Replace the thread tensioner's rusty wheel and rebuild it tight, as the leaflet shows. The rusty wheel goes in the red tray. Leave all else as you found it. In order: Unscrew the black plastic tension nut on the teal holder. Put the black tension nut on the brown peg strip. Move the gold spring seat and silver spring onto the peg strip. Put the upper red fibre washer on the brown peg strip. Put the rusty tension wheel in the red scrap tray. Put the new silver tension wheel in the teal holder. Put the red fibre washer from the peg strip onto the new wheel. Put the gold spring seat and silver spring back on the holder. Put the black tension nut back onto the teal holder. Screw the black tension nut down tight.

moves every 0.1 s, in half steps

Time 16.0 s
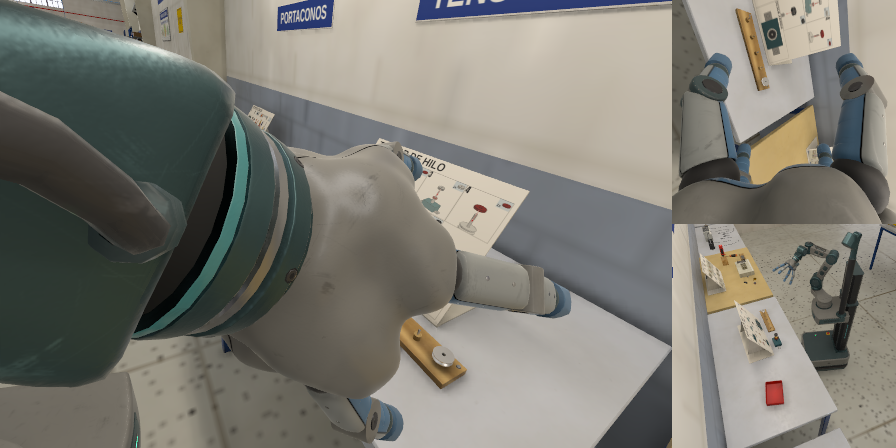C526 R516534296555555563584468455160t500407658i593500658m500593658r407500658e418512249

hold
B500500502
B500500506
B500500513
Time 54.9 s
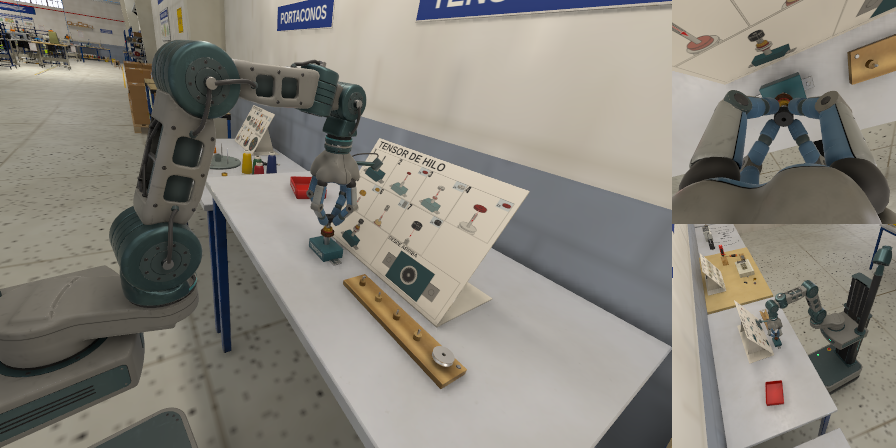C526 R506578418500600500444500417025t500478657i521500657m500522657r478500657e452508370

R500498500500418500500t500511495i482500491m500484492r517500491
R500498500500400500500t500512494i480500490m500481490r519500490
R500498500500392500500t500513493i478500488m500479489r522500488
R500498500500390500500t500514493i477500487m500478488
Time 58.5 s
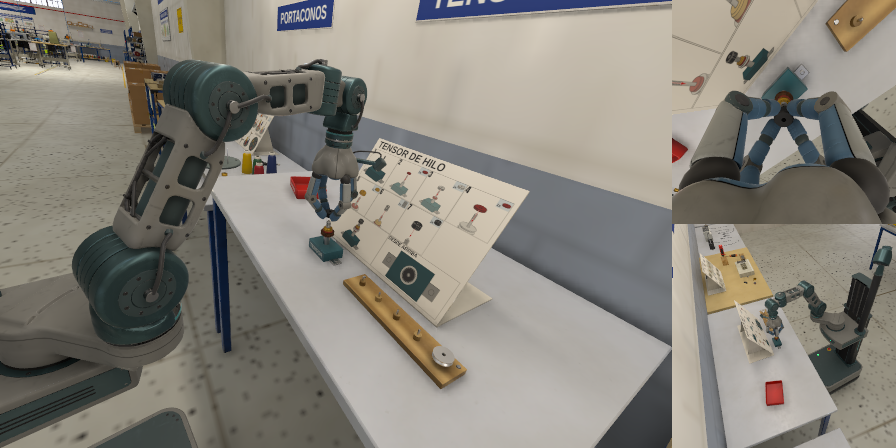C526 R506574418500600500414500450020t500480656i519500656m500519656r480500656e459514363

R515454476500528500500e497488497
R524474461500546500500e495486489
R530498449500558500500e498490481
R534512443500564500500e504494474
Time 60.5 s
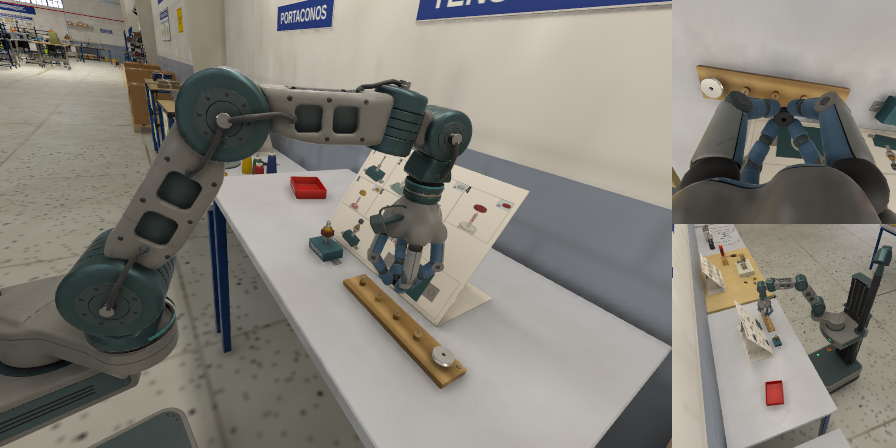C526 R540581362500600500514500599020t500480656i519500656m500519656r480500656e471515344

R510550482499520498500
R504546494499506498500
R500534500
R500518500
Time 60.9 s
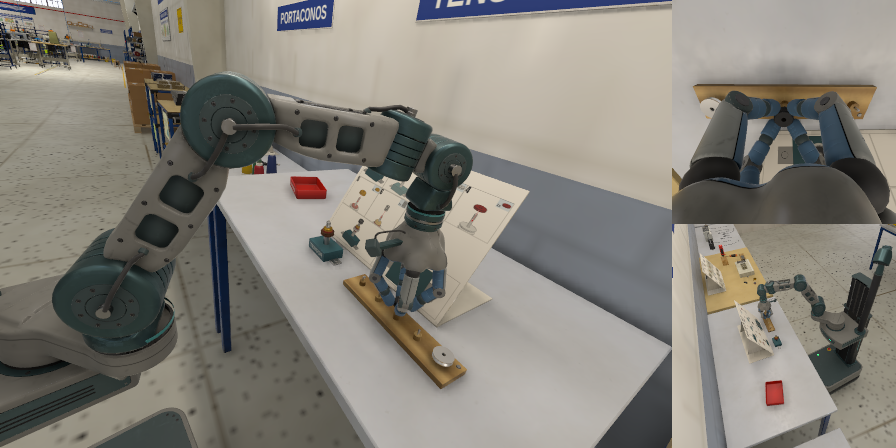C526 R542591360500600500523500597020t500480656i519500656m500519656r480500656e472516343

hold
R500500500500500500500
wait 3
R499500503i478499488r522499488
R499504503i478499488r522499488
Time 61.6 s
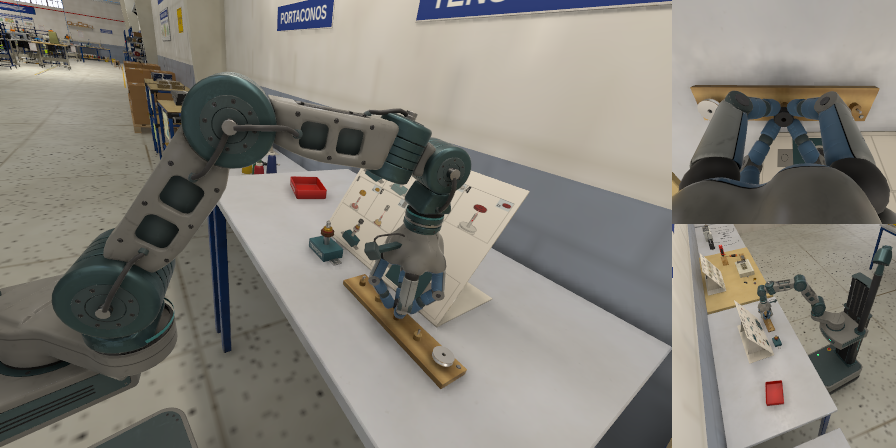C526 R542591360500600500523500597020t500480656i519500656m500519656r480500656e472516343

R498506501i478499488r522499488
R498508501i478499488r522499488
R500508500i478499488r522499488
R500510500i478499488r522499488
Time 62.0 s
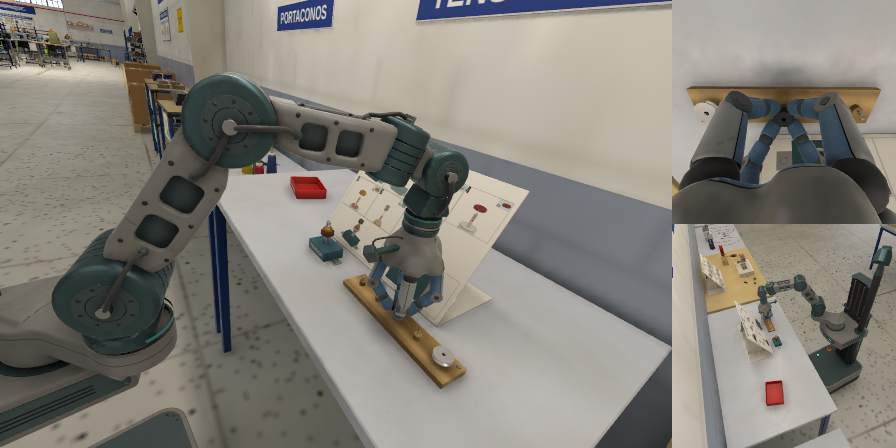C526 R542593360500600500523500597020t500480656i519500656m500519656r480500656e472516343

R500512500i478499488r522499488
R500510500i478499488r522499488
R500506500i478498488r522499488
Ri478498488r522498488
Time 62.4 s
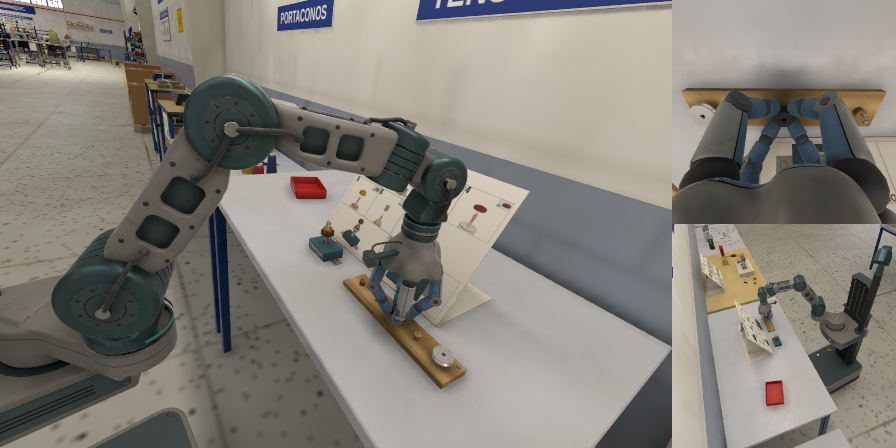C526 R542595360500600500523500597020t500480656i519500656m500519656r480500656e473516343

Ri478498488r522498488
Ri478498488r522498488
Ri478498488r522498488
Ri478498488r522498488
Rt500506498i489499495m500489495r512499495
Rt500501500i501500500m500501500r501500500
Rt500498500i502500500m500502500r498500500
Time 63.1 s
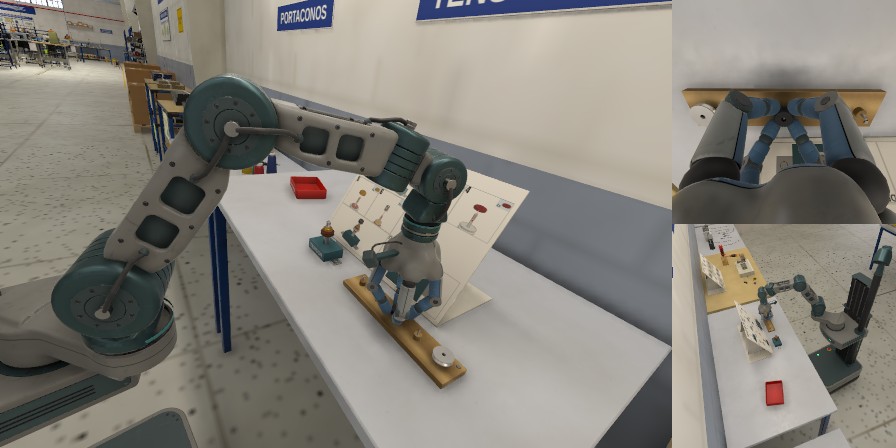C526 R542595360500600500523500597022t500479656i520500657m500520656r479500656e473516343

Rt500496500i504500500m500504500r496500500
R500494500t500493500i507500500m500506500r494500500
R500480500t500493501i508500501m500507501r493500501
R500464500
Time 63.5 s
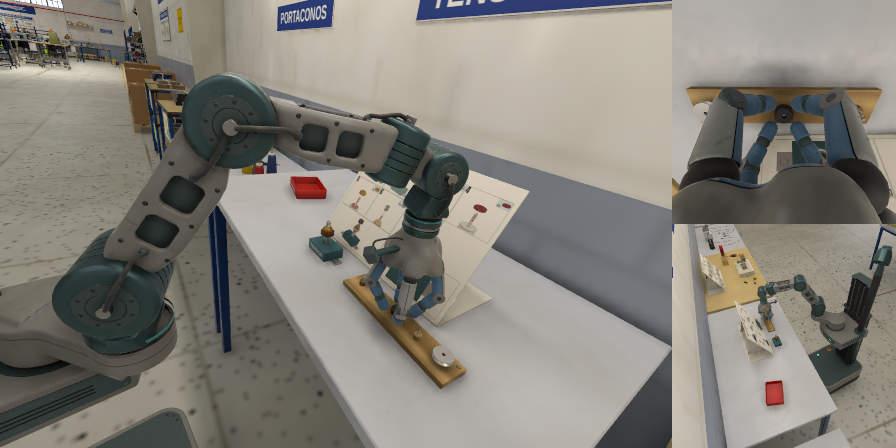C526 R542592360500600500523500597037t500472657i528500657m500527657r472500657e472516343

R500450500
R492442512
R478440534
R464450560r499500500
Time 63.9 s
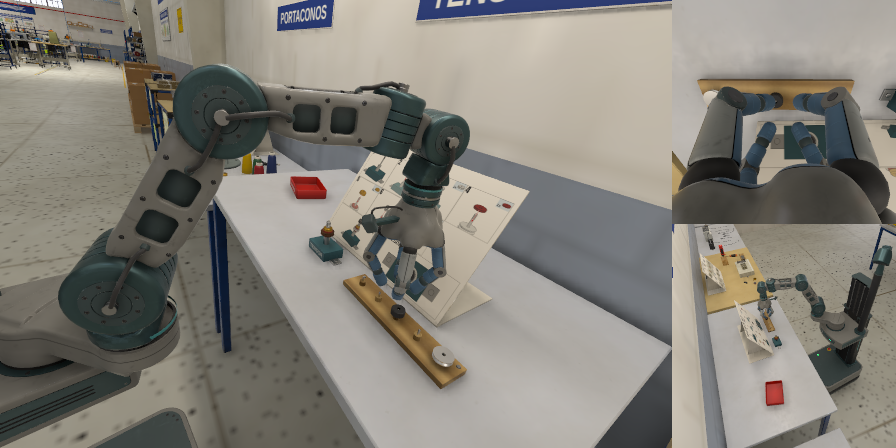C526 R539580365501600500523500597039t500471657i530500657m500529657r471500657e470514345

R453466580t500499500
R445476588
R444480589
R444480589m500501500
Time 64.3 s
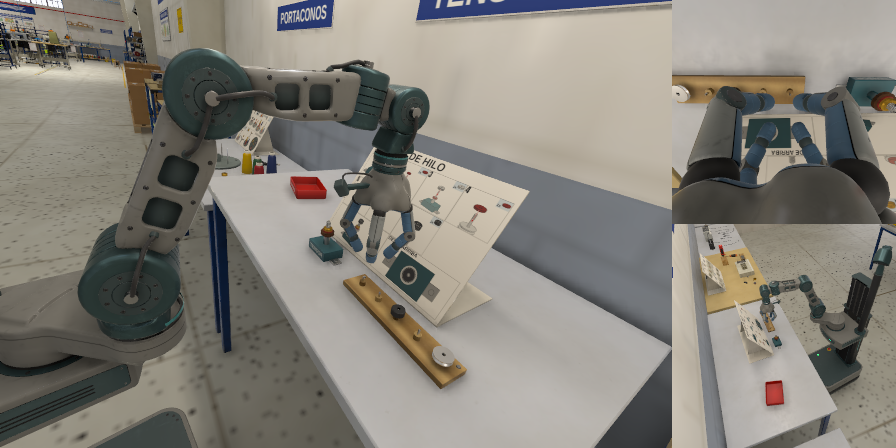C526 R527575383501600500523500597040t500470657i530500657m500529657r470500657e462510351

R444480591501500502500
R444478591
R444480591
R446480590
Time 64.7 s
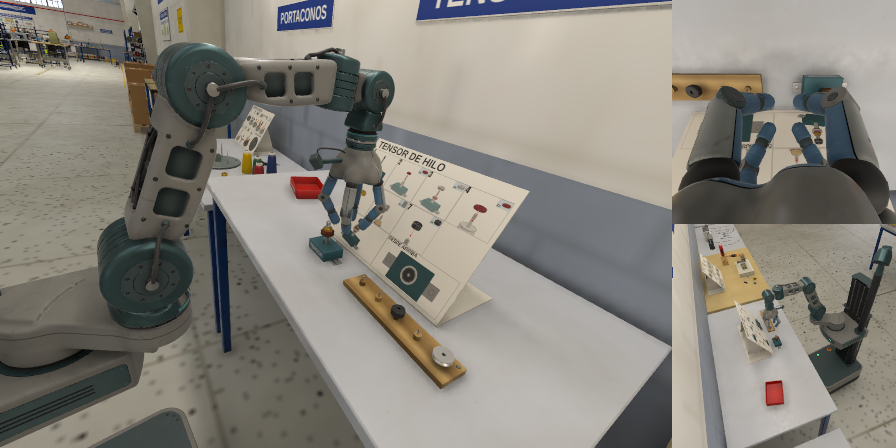C526 R517571401500600500523500597041t500470657i530500657m500530657r470500657e457509359

R446482590
R453502576
R468536552
R484560527
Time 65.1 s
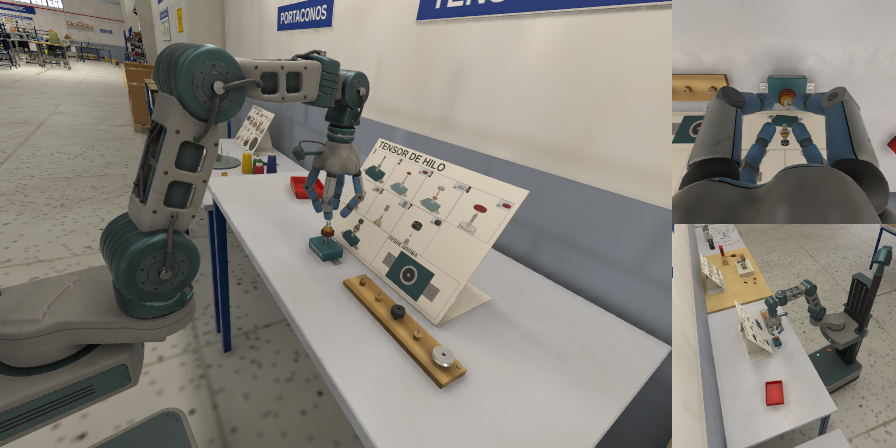C526 R507574417500600500523500597041t500470657i530500657m500530657r470500657e455509367

R495566509
R498556501
R499540498
R501524497
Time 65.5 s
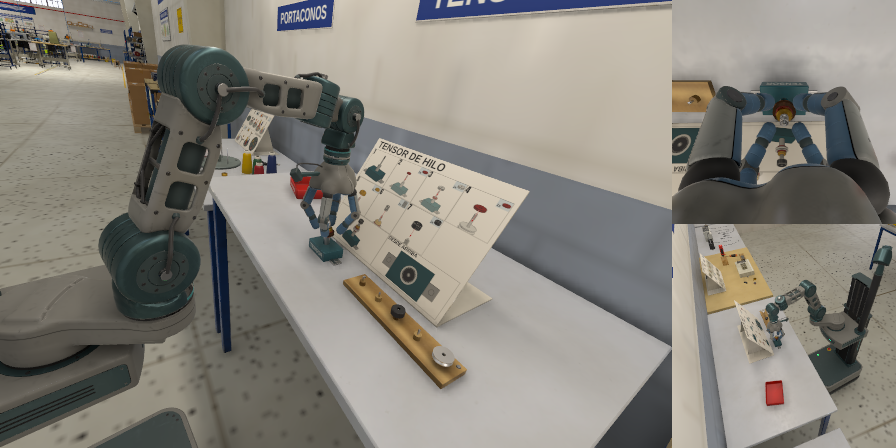C526 R506585418500600500523500597041t500470657i530500657m500530657r470500657e455509367

hold
hold
hold
Rt500511500i489500500m500489500r511500500
Rt500506498i490500496m500491497r510500496
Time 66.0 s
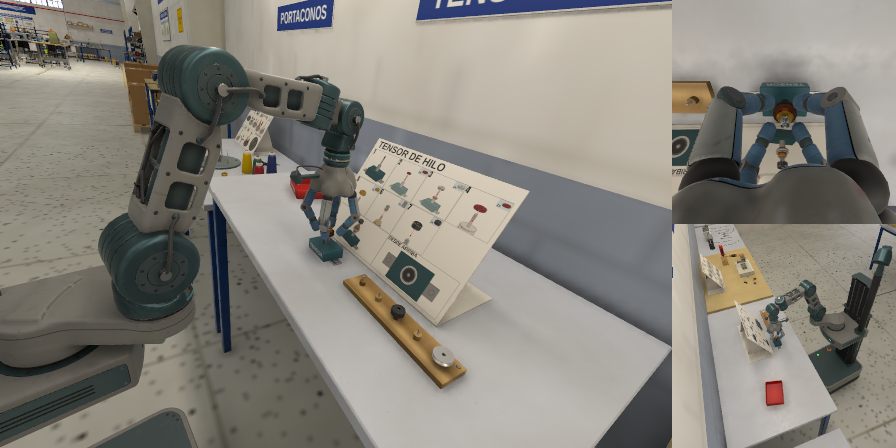C526 R506585417500600500523500597037t500472657i528500658m500528657r472500658e456510367

Rt500503500i496500500m500498500r503500500
Rt500503501m500502501r504500501
Rt500502502i503500502m500503502r496500502
Rt500504501m500502501
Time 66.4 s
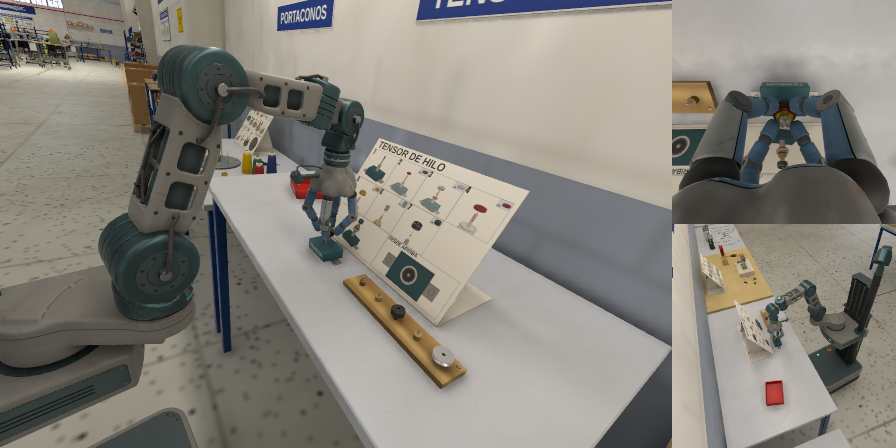C526 R506585417500600500523500597028t500478658i524500657m500525657r478500658e456510367

Rt500504497i491500496m500492497r508500496
Ri491500497
Rt500505497i491500497m500491497r510500497
hold
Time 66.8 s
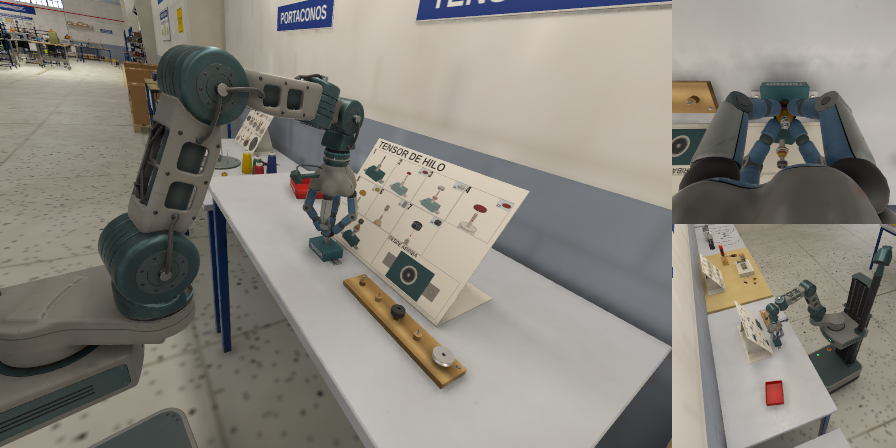C526 R506585417500600500523500597020t500481655i520500656m500520656r482500655e456509367

Ri493500497m500494498r507500498
R500502500t500503499i491500496m500493497r508500497
R500490500t500504499i490500496m500492497r509500496
R500476500t500505498i489500495m500491496r510500495
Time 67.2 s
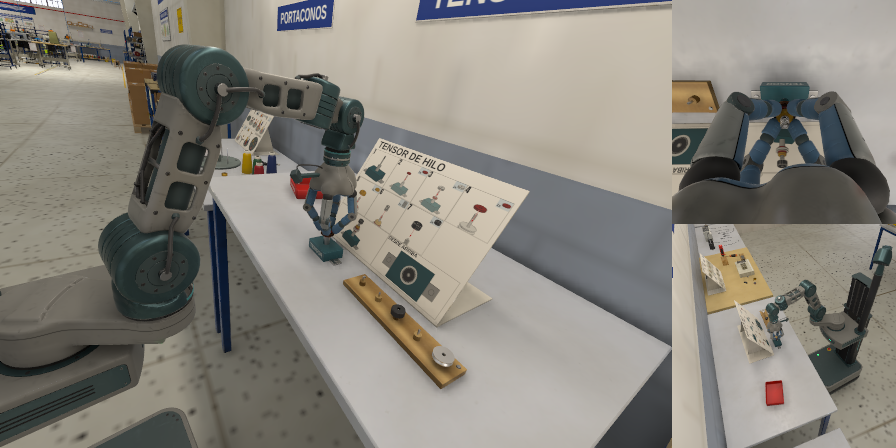C526 R506585417500600500523500597019t500482656i519500656m500520656r482500656e455509367

R500458500t500506498i489500495m500490496r511500495
R500444500t500506497i488500494m500489495r513500494
R501438497t500507496i486500493m500488494r514500493
R506442489t500508496i485500492m500487493r515500492
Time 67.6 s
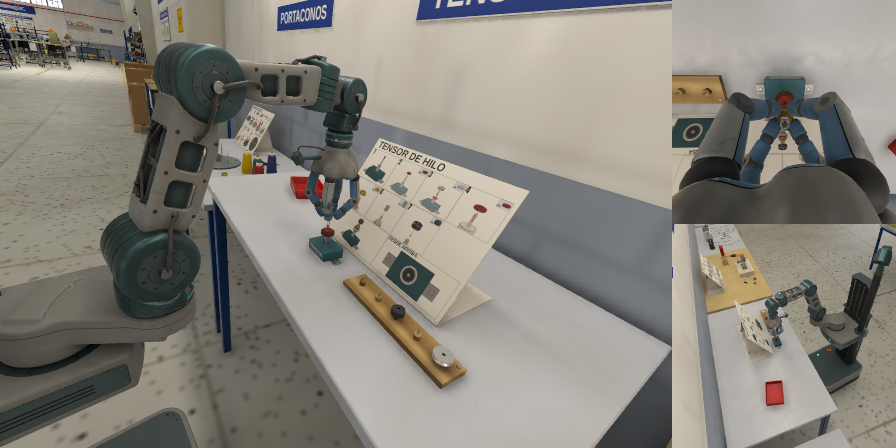C526 R506573417500600500523500597017t500483656i519500656m500519656r483500656e454509367

R526466460i484500492m500486493r516500492
R545496429t500509496i483500491m500485492r517500491
R554516414m500484492
R553522413t500507496i485500492m500487493r515500492
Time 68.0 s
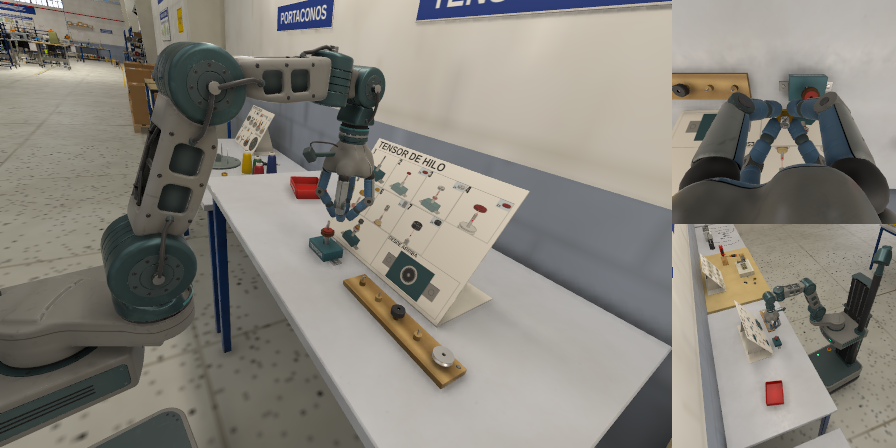C526 R514570405500600500523500597017t500483656i519500656m500519656r483500656e457509362

R553524413t500509496i483500491m500485492r517500491
R555526412t500510495i481500490m500483491r519500490e526510460
R555526412t500511494i480500489m500481490r520500488
R554526414
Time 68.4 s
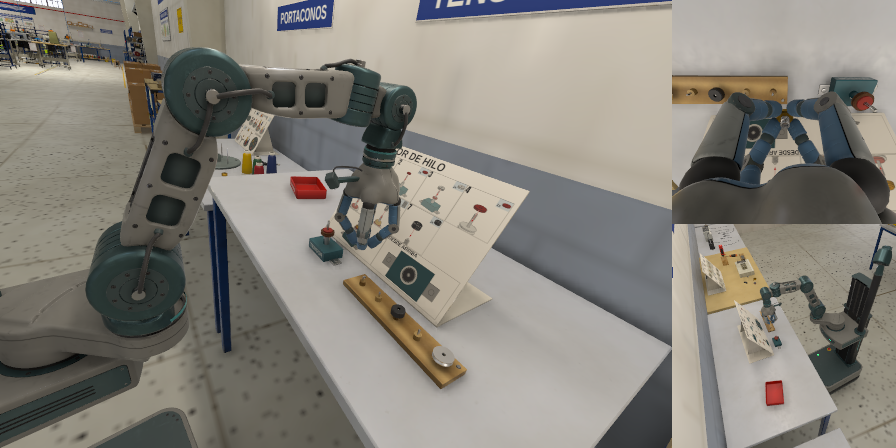C526 R526576386500600500523500597017t500483655i518500656m500519656r483500656e462511353

R548536421t500509495i482500490m500484491r518500490
R542546433t500510495i480500489m500481490r520500489
R527550457t500511494i479500488m500481489r521500488
R510550482
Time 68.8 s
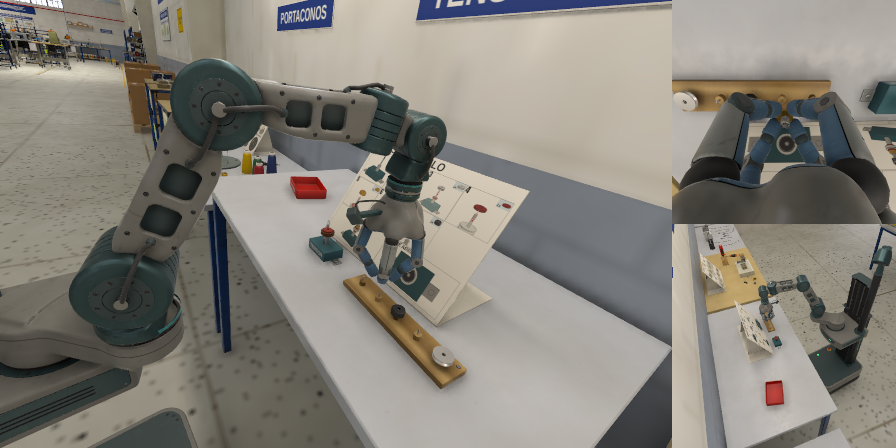C526 R534584373500600500523500597017t500483655i518500656m500519656r483500656e467513348

R501542497
R498532501
R498516501t500509496i482500491m500484492r518500490
Rt500507497i485500493m500487494r515500492
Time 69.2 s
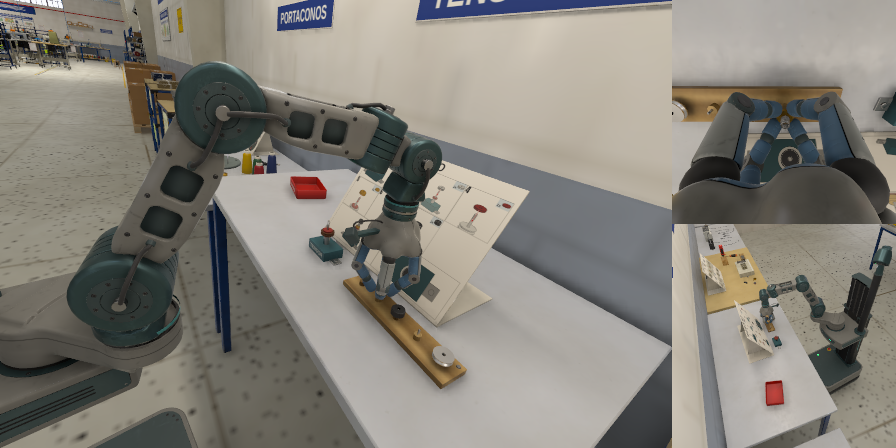C526 R534592372500600500523500597017t500483655i518500656m500519656r483500656e468513348

hold
R500500500t500507497
Rm500487494r514500493
hold
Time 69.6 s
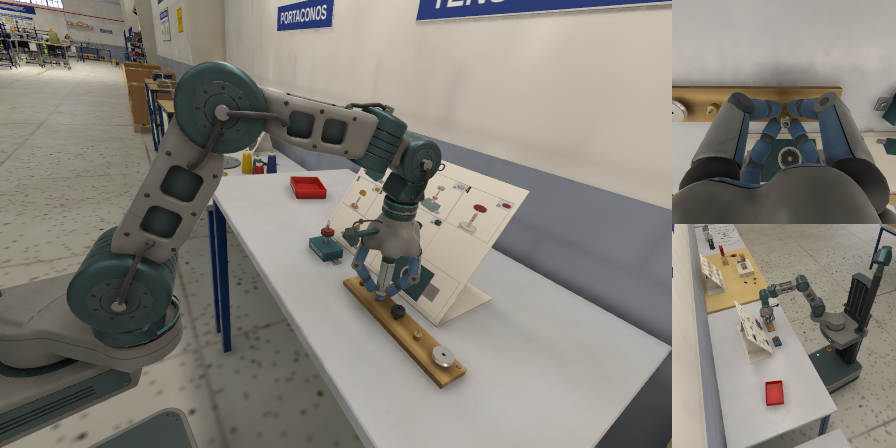C526 R534592372500600500523500597017t500483656i519500656m500519656r483500656e468513348

Rt500506497i486500493m500489494r513500493
R503500501i487500493
R503502501
R502504499m501490495
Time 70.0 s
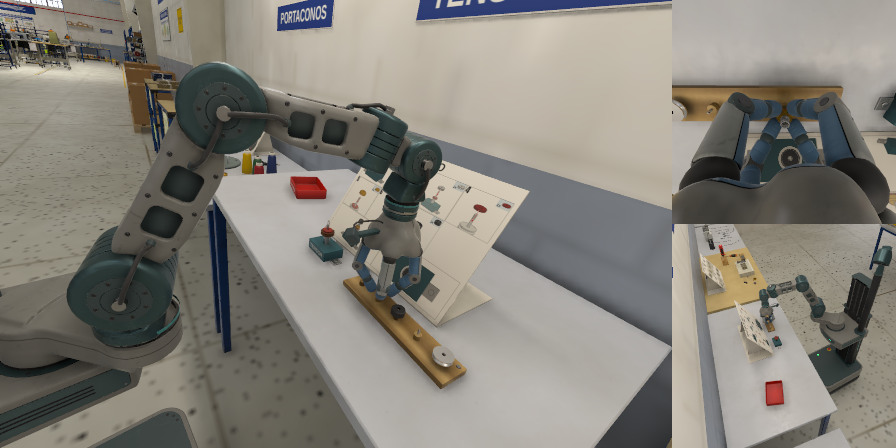C526 R535592372500600500523500597017t500483656i519500656m500519656r483500656e468513348

R500506500m501489495
R500508500
R500508500
R500508500
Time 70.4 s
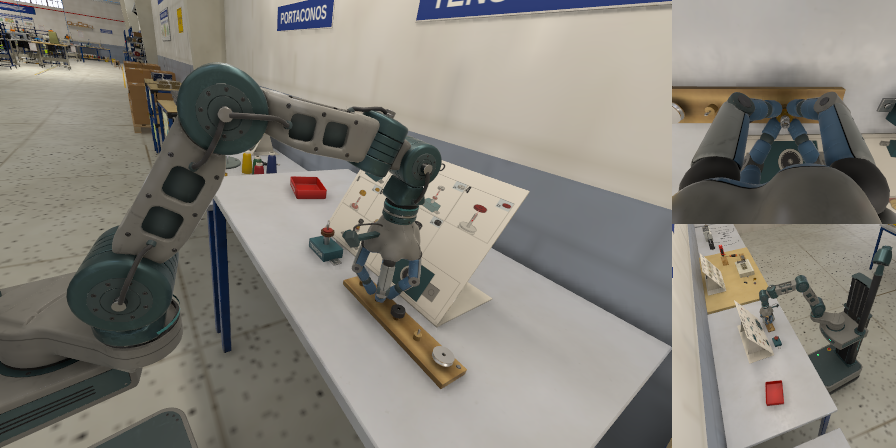C526 R535594372500600500523500597017t500483656i519500656m500519656r483500656e468514348

R500510500
R500512500
R500510500
R500506500
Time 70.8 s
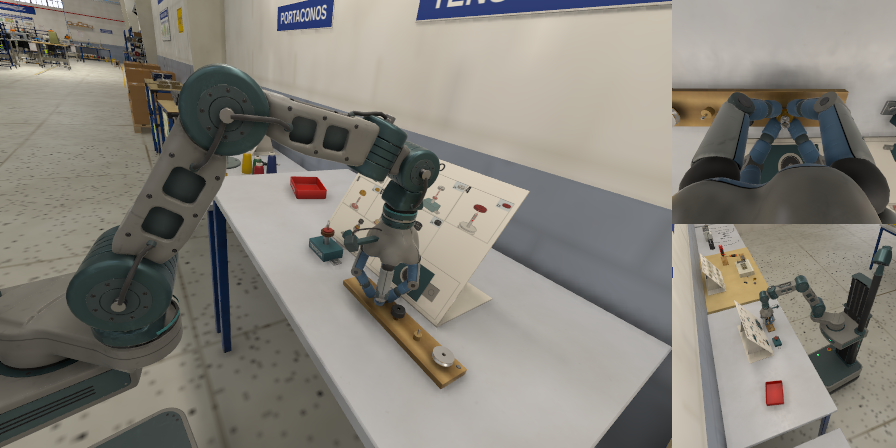C526 R535596372500600500523500597017t500483656i519500656m500519656r483500656e469514348

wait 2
Rt500503499i493500497m500494498r507500497
Rt500499500i501500500m500499500r501500500
Rt500498500i502500500m500502500r498500500
R500500500t500496500i504500500m500504500r496500500
R500488500t500493500i506500500m500507500r492500500
R500472500t500492501i507500501m500507501r492500501
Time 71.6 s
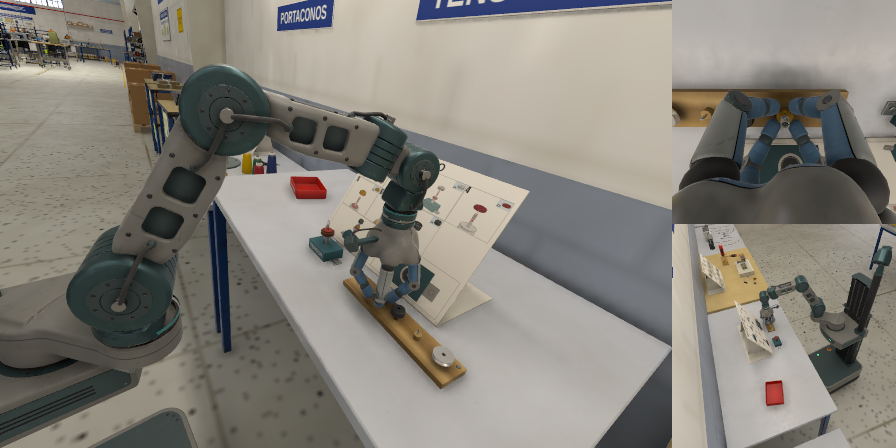C526 R535595372500600500523500597027t500478656i523500656m500524656r478500656e469514348

R500456500m500504501r494500501
R499444503t500497501m500502501
R490436516
R478438534r499500500
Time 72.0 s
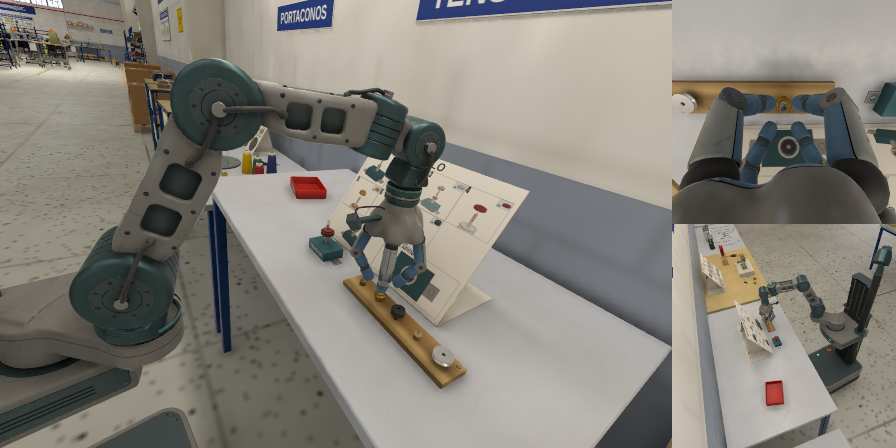C526 R535586372500600500523500597037t500472657i528500657m500528657r473500657e466512349

R464452560
R452466579
R445474588
R445474588
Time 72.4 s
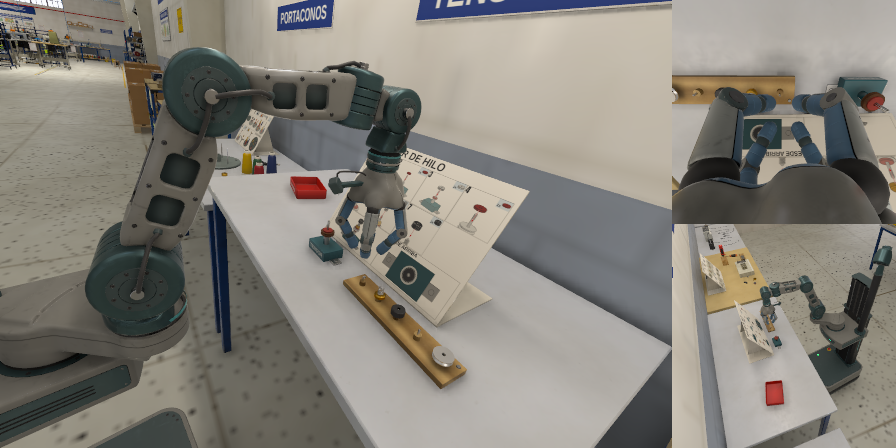C526 R525575388500600500523500597037t500472657i528500657m500528657r472500657e461510355

R445476588
R445476588
R445476588e488500536
R448480585e491502535
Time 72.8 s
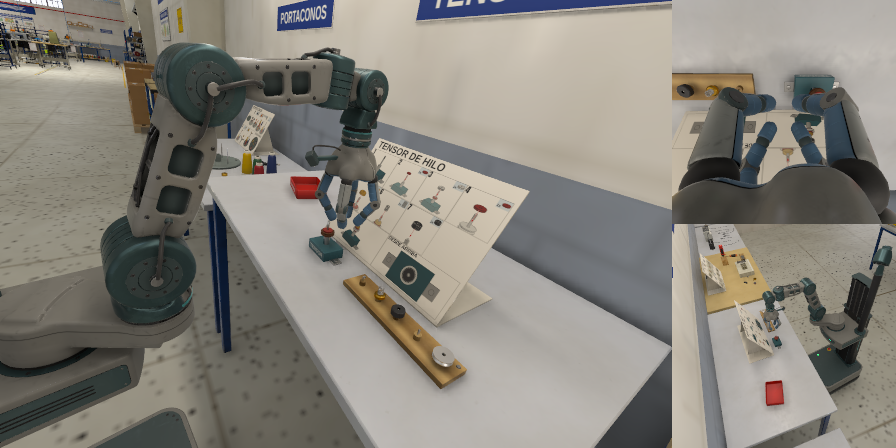C526 R513570407500600500523500597037t500472657i528500657m500528657r472500657e456509362

R459508569
R471540548
R485558524
R494558507
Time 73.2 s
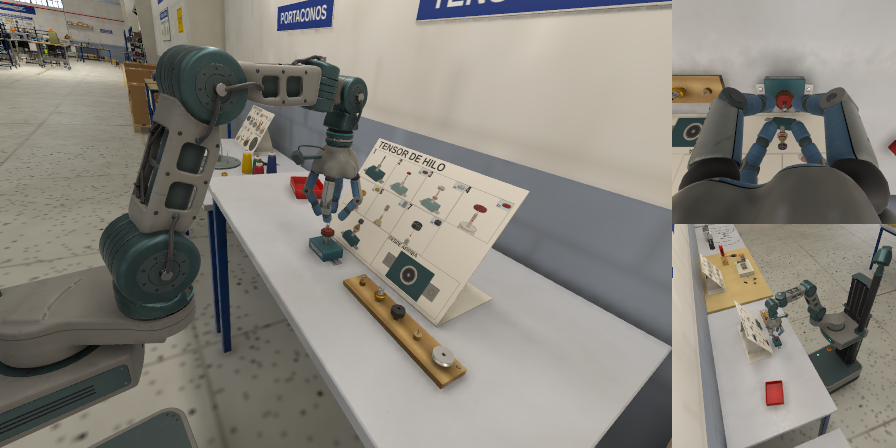C526 R506576418500600500523500597037t500472657i528500657m500528657r472500657e455510367

R500546500
R502532499
R500516500
R499506498
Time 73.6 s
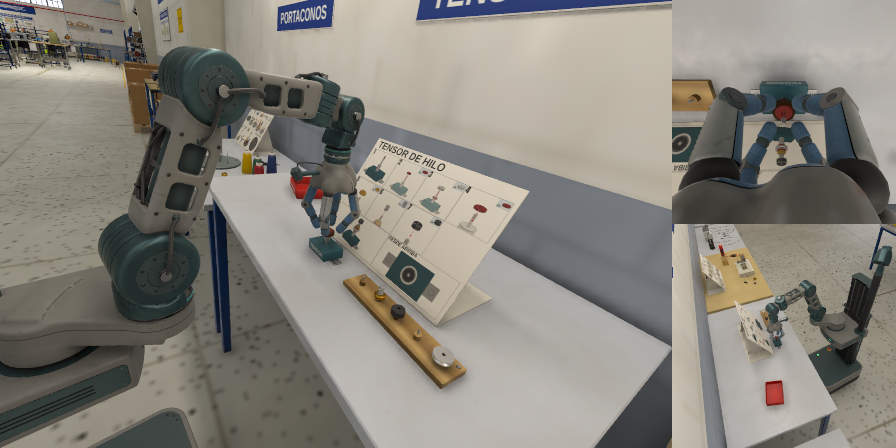C526 R506584418500600500523500597037t500472657i528500657m500528657r472500657e456510367

hold
hold
hold
R500500500t500511500i489500500m500488500r511500500
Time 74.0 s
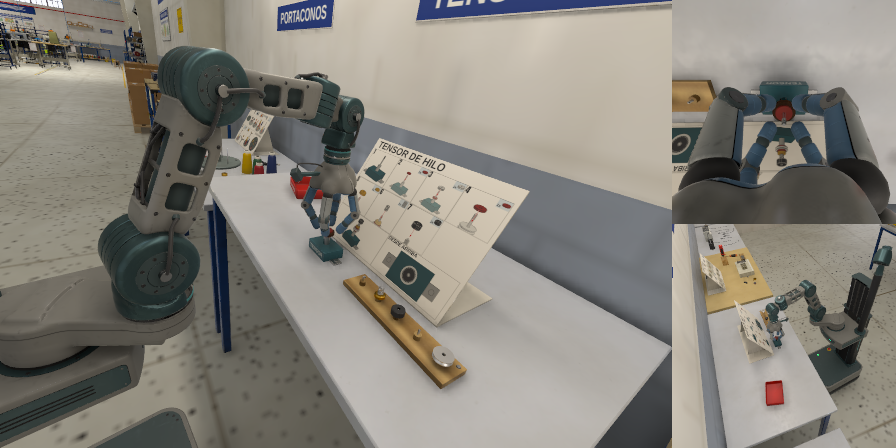C526 R506584418500600500523500597036t500473657i528500657m500528658r472500657e456510367

hold
Rt500512500i488500500m500487500r512500500
Rt500503499i495500498m500495498r504500498
Rt500504497i493500496m500493495r506500496
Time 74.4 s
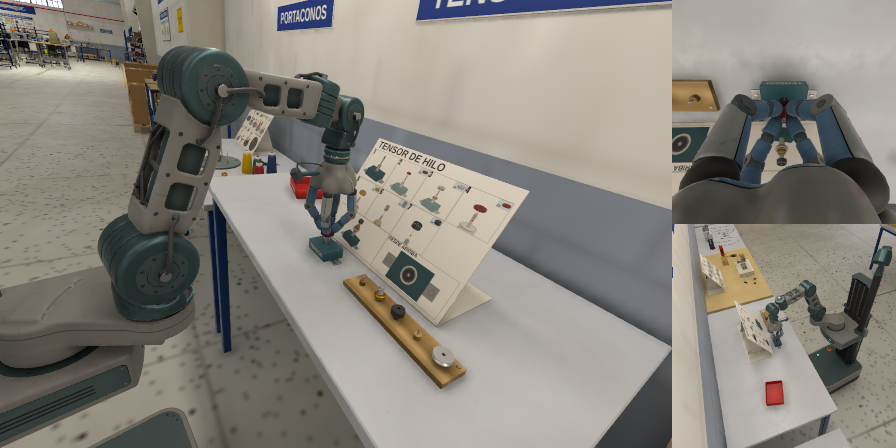C526 R506584418500600500523500597014t500484657i516500657m500517658r483500657e456510367

R500502500t500506497i492500496m500490495r508500496
Ri493500498
Rt500504499i494500498m500494498r506500498
Rt500504499i493500497m500493497r506500498
Rt500505498i492500496m500491496r508500497
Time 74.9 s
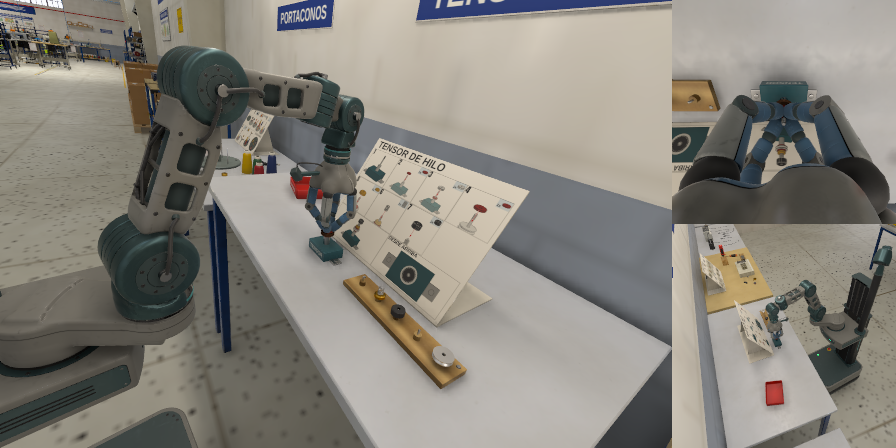C526 R506584418500600500523500597006t500487656i512500655m500512655r487500655e456510367

Ri491500496r509500496
Rt500506497i490500495m500489495r510500495
R500502500t500507497i489500494m500488494r511500494
R500488500t500508496i488500493m500487493r512500493
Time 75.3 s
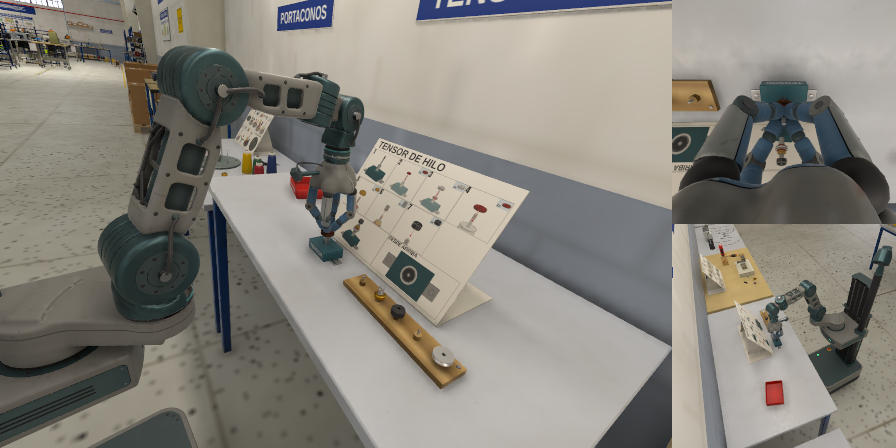C526 R506584418500600500523500597006t500487656i512500656m500512656r488500656e456510367

R500472500i486500492m500486491r513500492
R500452500t500509495m500485491r514500492
R501442497t500510494i484500490m500484490r516500491
R511442482i483500490m500482490r517500490
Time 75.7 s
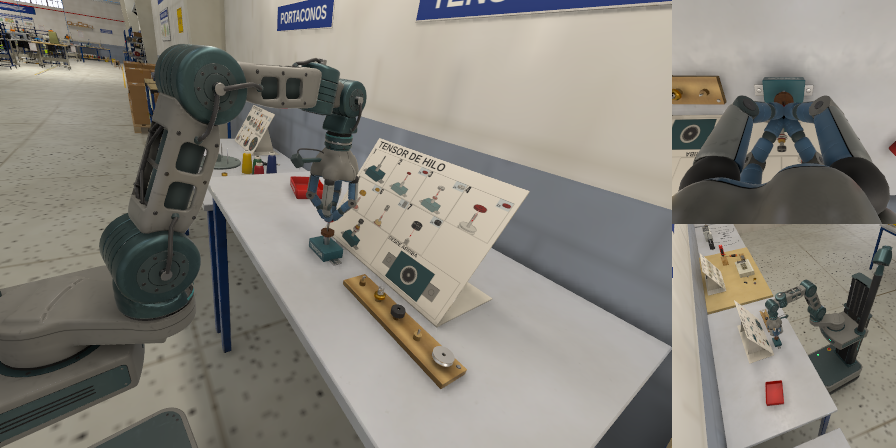C526 R506575418500600500523500597006t500488656i512500656m500512656r488500656e455509367

R523454463t500511493i482500489m500481488r518500489
R539484436t500512493i481500488r519500488
R551514418t500513493i480500488m500479487r520500488
R557530408t500514492i479500486m500478486r521500487
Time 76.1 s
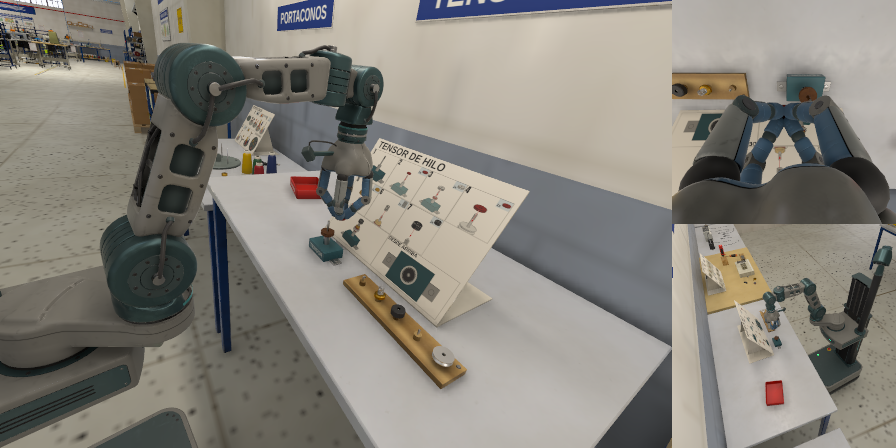C526 R514570406500600500523500597006t500487656i512500656m500512656r488500656e457509362

R557534408i478500486m500477485r522500486
R555538412t500515491i477500485m500476484r523500485
R551542418i476500484m500475483r524500484
R533550446t500516490i475500483m500474482r525500483
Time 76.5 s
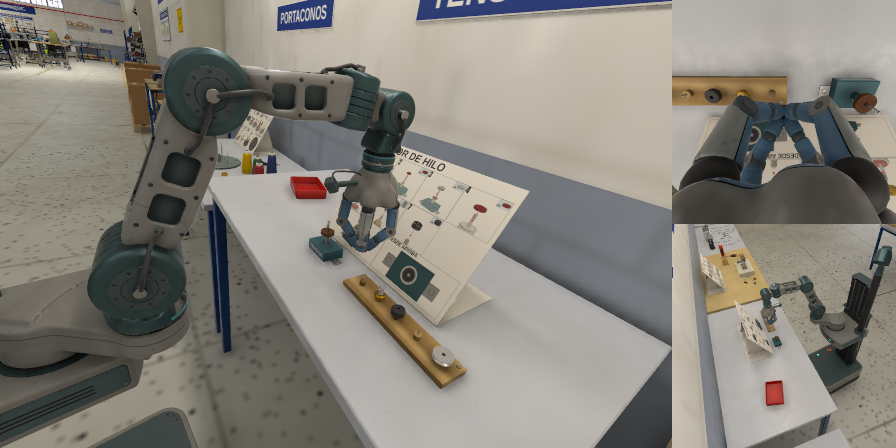C526 R526579387500600500523500597005t500487656i512500656m500512656r488500656e462510354

R515556476t500517489i474500482m500473481r526500482
R502548495t500518489i473500481m500472480r527500481
R499534498t500518488i472500480m500471479r528500480
R500518500t500519488i471500479m500470478r529500479
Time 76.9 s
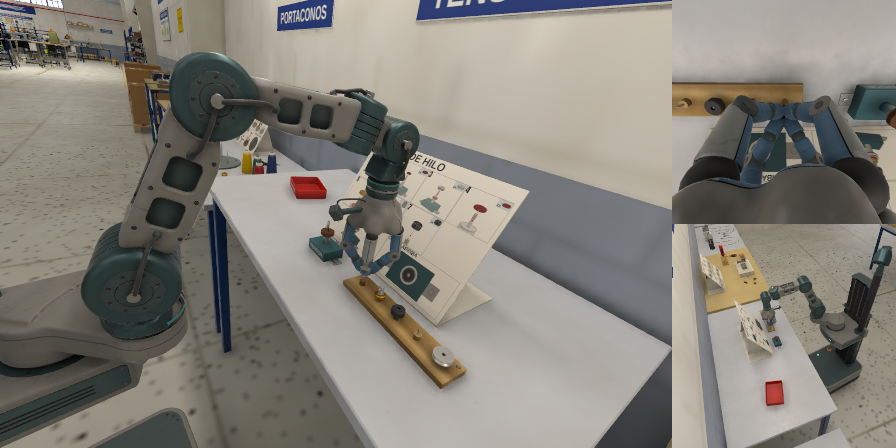C526 R527589383500600500523500597005t500487656i512500656m500512656r488500656e463511353

hold
hold
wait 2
R498500501
R499500503
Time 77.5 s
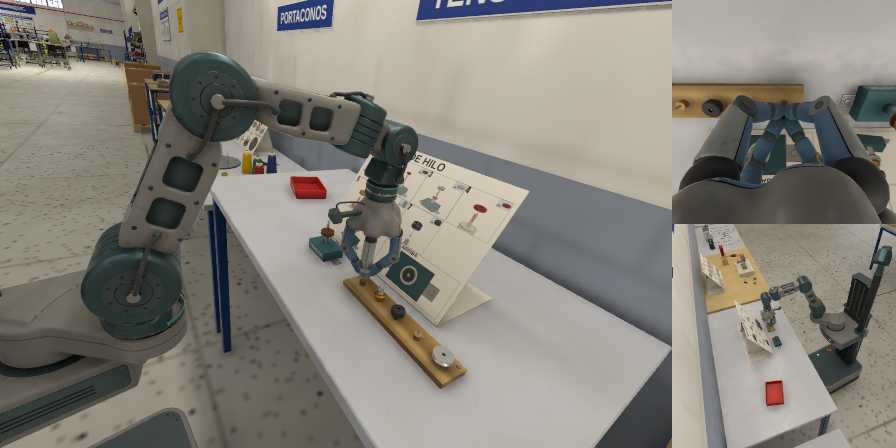C526 R527589384500600500523500597005t500487656i512500656m500512656r488500656e463511353

R499502503
R499506503
R500508500
R500508500
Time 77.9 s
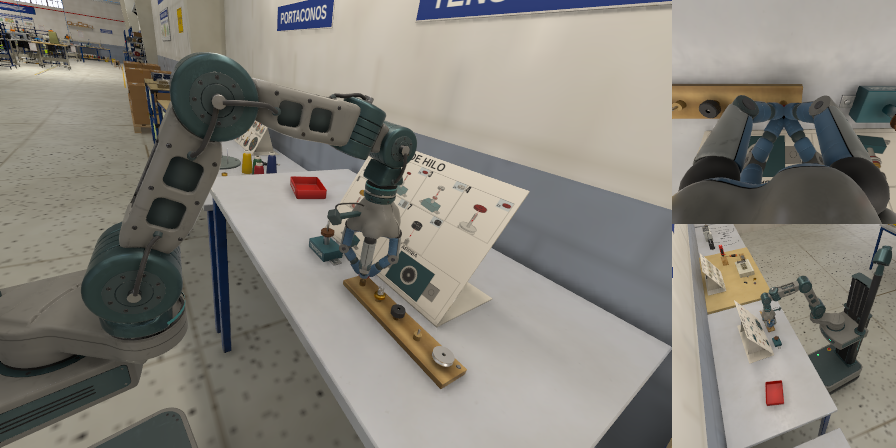C526 R527590384500600500523500597005t500487656i512500656m500512656r488500656e464511353

R499508498
R500510500
R500510500
R500510500
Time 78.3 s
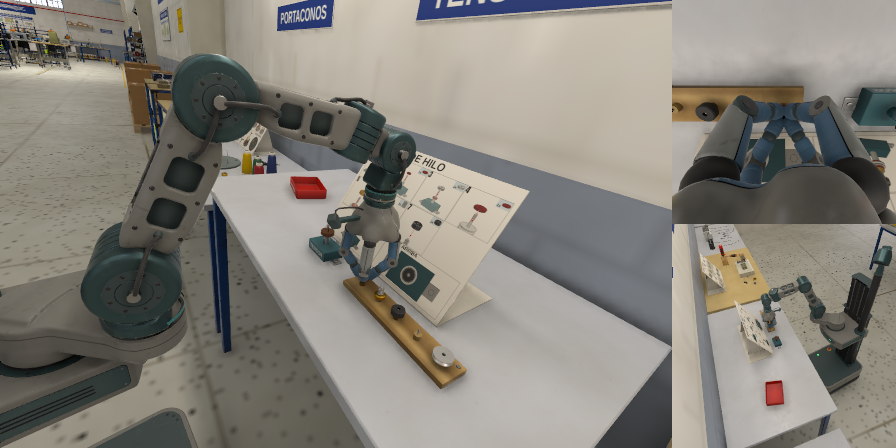C526 R527593384500600500523500597005t500487656i512500656m500512656r488500656e464511353

R500508500
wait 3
Rt500516490i475500482m500474481r525500482
Rt500502496i492500493m500491492r508500493
Rt500486501i512500500m500513500r488500500
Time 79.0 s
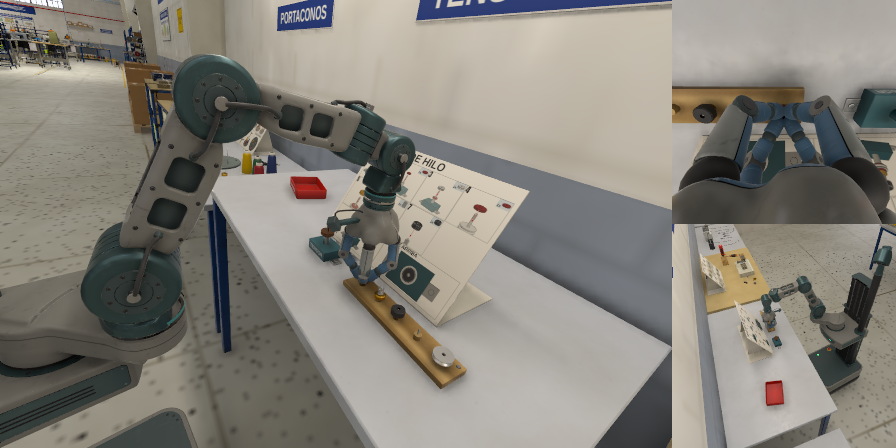C526 R527594384500600500523500597006t500487655i512500655m500512656r487500655e464512353

R500498500t500480502i520500502m500520502r480500502
R500486500t500481504i521500504m500521504r479500504
R500472500t500491501i512500502m500512502r488500502
R498456501
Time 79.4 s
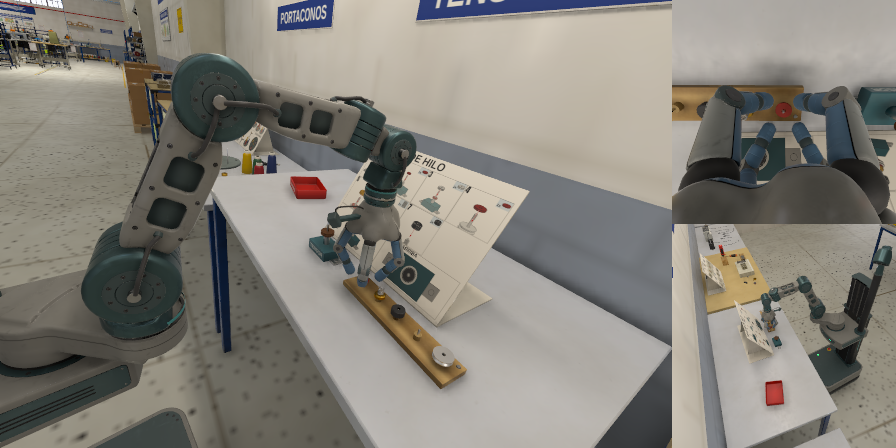C526 R527591384500600500523500597045t500467658i531500657m500531657r468500657e464511353

R496444506
R482440528t500501500
R467444552e485496516
R456454573
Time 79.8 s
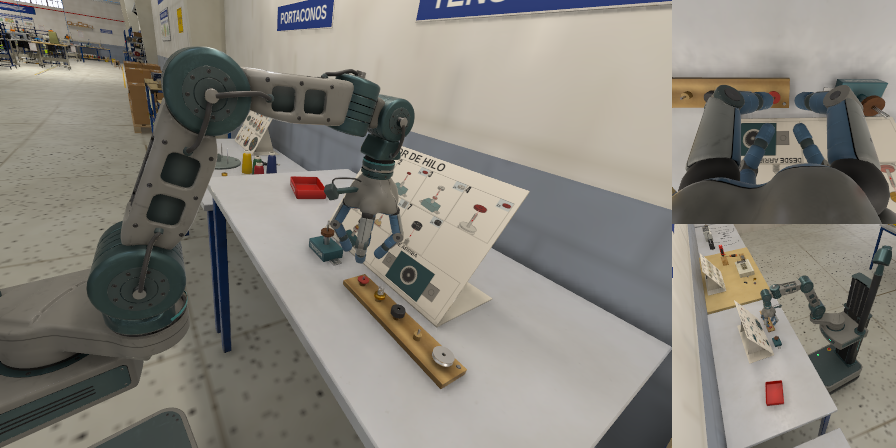C526 R524579390500600500523500597046t500468657i532500657m500532657r467500657e460510355

R451464581
R449468587
R446470586
R449482582
